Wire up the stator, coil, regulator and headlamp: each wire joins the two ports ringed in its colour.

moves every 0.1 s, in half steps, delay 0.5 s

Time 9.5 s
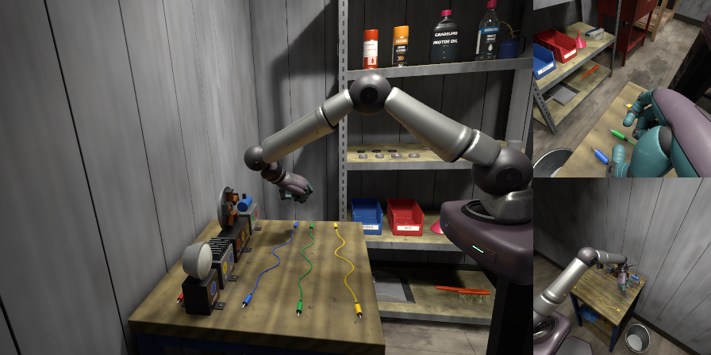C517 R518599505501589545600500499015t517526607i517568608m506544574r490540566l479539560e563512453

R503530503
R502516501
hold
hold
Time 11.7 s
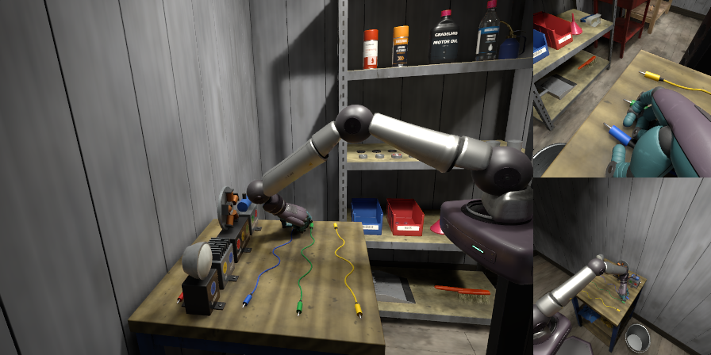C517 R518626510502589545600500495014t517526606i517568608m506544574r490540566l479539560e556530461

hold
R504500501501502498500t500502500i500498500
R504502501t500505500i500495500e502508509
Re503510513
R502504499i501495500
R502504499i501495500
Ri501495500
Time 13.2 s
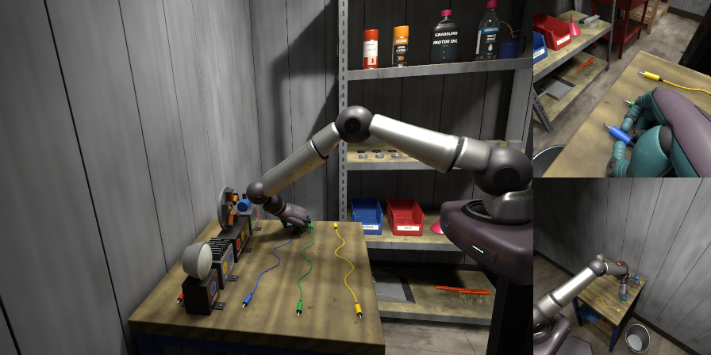C517 R519626510504589545600499494006t518530606i518558608m506544574r490540566l479539560e557531463

R487448511500438500500t503520489i504482485m500500497
R481462518500432500500t503520488i503479484m500500497r500500497l501501497
R473476522502430501500m500500497r500500497
R468484525502428501500m500500497l500500498
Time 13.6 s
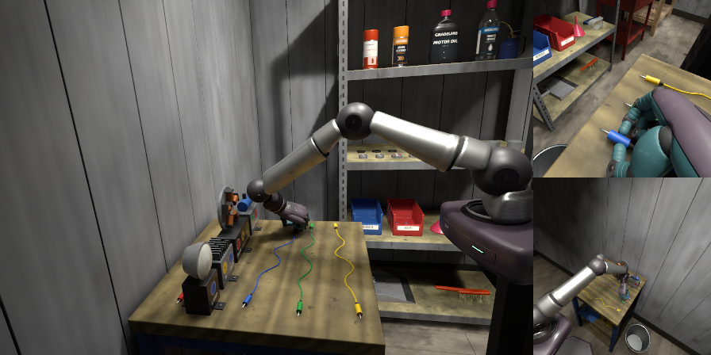C517 R519623510502589545600499498005t517528606i519553608m506543574r490540566l479539560e558528462

R468488525500428500500i505479484m500500497r500500497l500500498
R468490525500428500500
R469490516500432500500m500500497r500501497l500501498
R468492504500436500500
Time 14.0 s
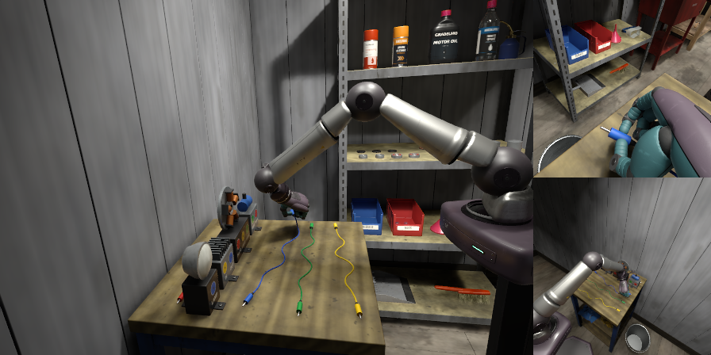C517 R516614512487589543595499530000t517534606i519554608m506544570r490540563l479539557e563515459

R466490474499446502500m500500497r500501498l500501498
R467492445499458502500
R467492410499472502500
R467494385500482500500m500501499r499501499l500501499
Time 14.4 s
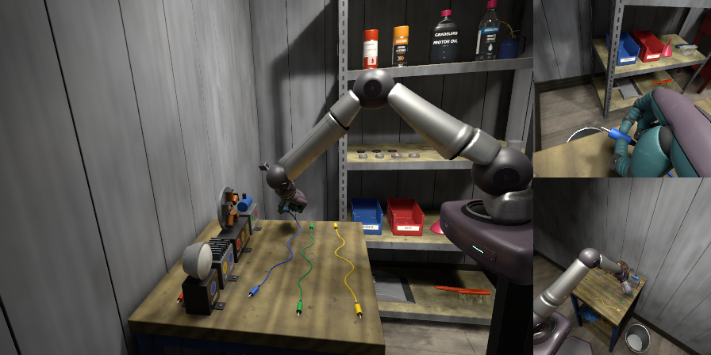C517 R510612516471589534575499566000t517535606i519554609m506544567r490540560l479540554e568508459

R465494368500488500500
R465496362500490500500
R466496360500492500500r500502499
R467496362500492500500
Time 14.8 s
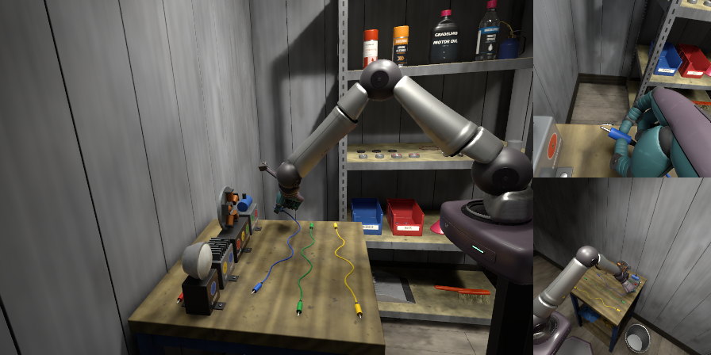C517 R503611513461589523550500587000t517535606i519554609m506544564r490541557l478541552e572504458

R467496362500492500500
R467496362500490500500
R465496362500490500500
R467496364500490500500
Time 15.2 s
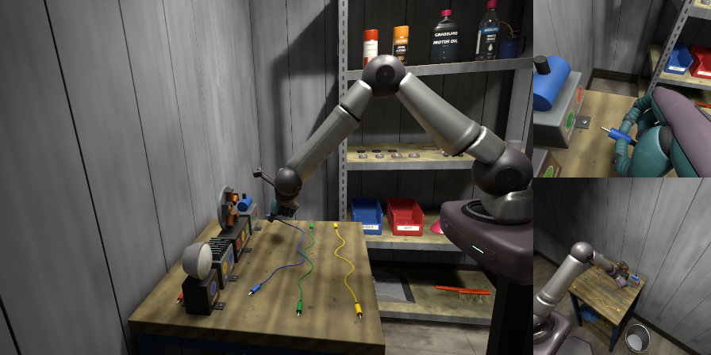C517 R497610493459589519541500591000t517535606i519554609m506545563r490542556l478542551e570502450

R465502377500490500500
R467512394500488500500
R469522423499486502500
R472528451499486502500
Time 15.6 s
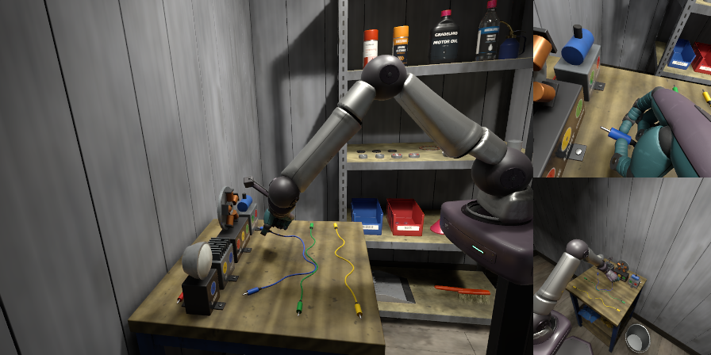C517 R491610469458589517537500593000t517535606i519554609m506545563r490543556l478542551e567503441

R479528478498488501500
R486524492498492499500
R494514500
R499506504500498500500
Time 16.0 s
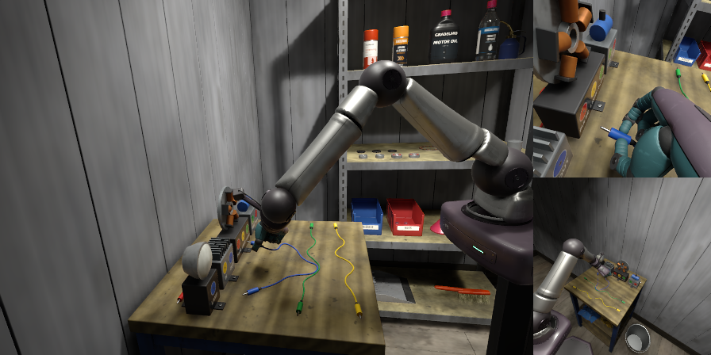C517 R485610448457589515531499595000t517535606i519554609m506545563r490543556l478542551e563506433

hold
hold
hold
hold
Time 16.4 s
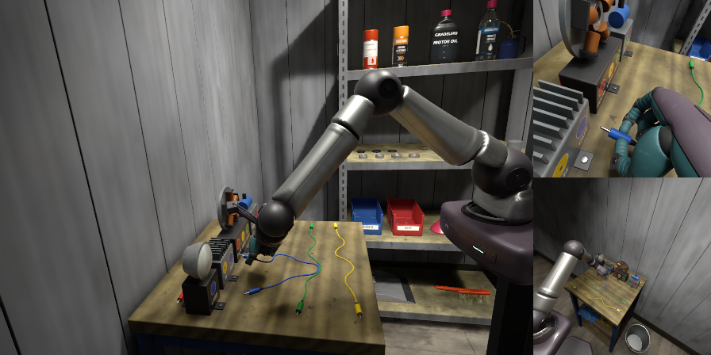C517 R481615441456589511524500597000t517535606i519554609m506545563r490543556l478542551e560510430

R502498501
R500498500499500498500
R496496501498498491500
R491494502495498482500
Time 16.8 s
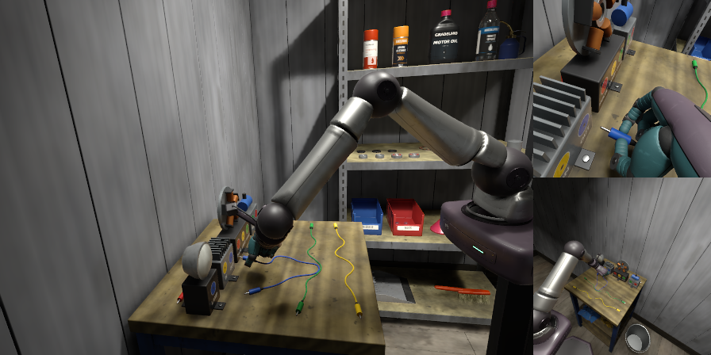C517 R480616442456589511523500597000t517535606i519554609m506545563r490543556l478542551e560511430

R487492503493496473500
R487492503494496469500
R487494503495498472500
R492496500495498480500
R496496501
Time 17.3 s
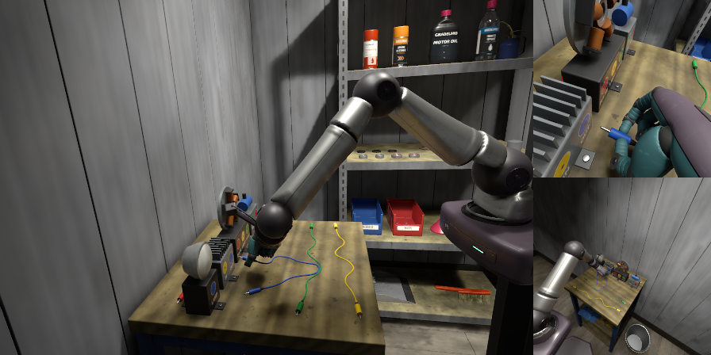C517 R480616442457590511523500597000t517535606i519554609m506545563r490543556l478542551e560511431

hold
hold
hold
hold
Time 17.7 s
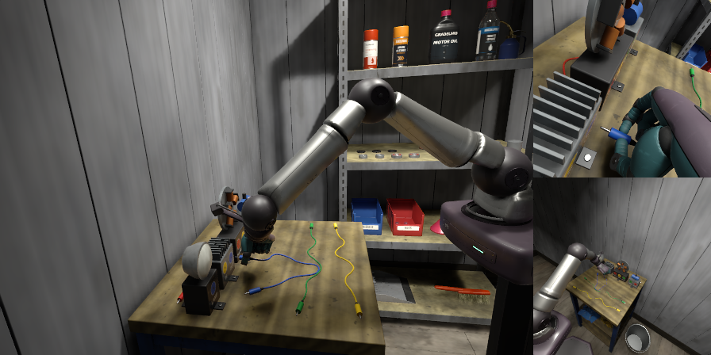C517 R478615442472596507521499598000t517535606i519554609m506545563r490543556l478542551e557515434

hold
R498498501
R495498503
R491498504
R489500503
R489498503500500500500
R491498504
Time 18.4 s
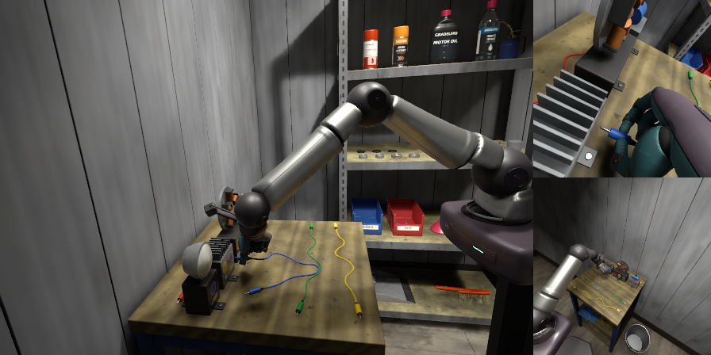C517 R478615442476597505521500598000t517535606i519554609m506545563r490543556l478542551e557516434

R495498503
hold
hold
R493498502
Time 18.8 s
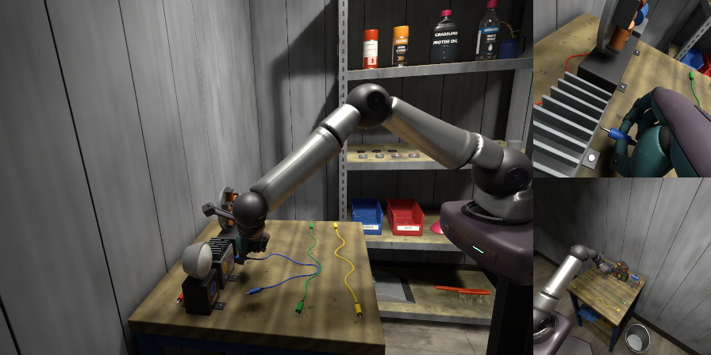C517 R476615442476597505521500598000t517535606i519554609m506545563r490543556l478542551e556517434

R488498505
R486498505
R488498505
R491498502
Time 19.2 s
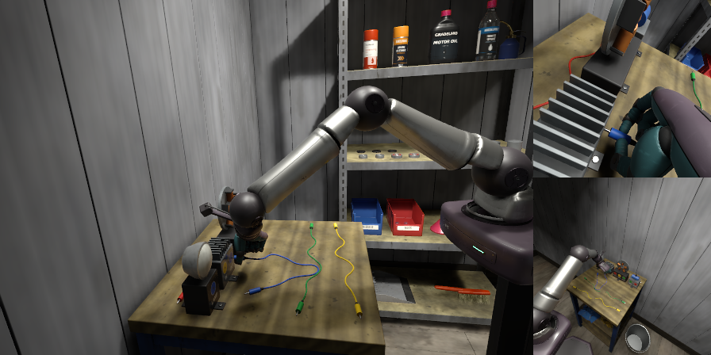C517 R475615442477597505521500598000t517535606i519554609m506545563r490543556l478542551e556518434

R491498502
R491498502
R491498504
R487496503
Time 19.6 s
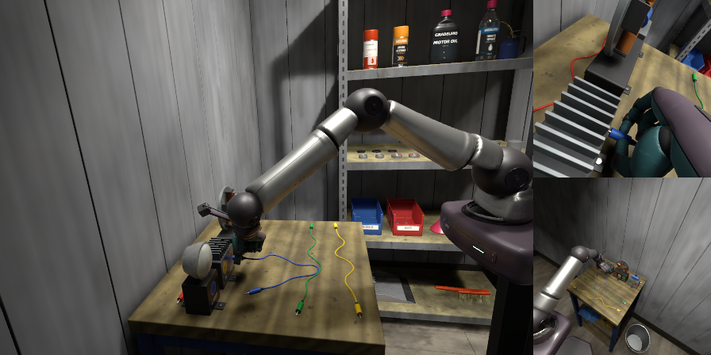C517 R474615442477597505521500598000t516535606i519554609m506545563r490543556l478542551e555519434

R484496504t505518488i505478484
R482496504
R481498503
R482496504
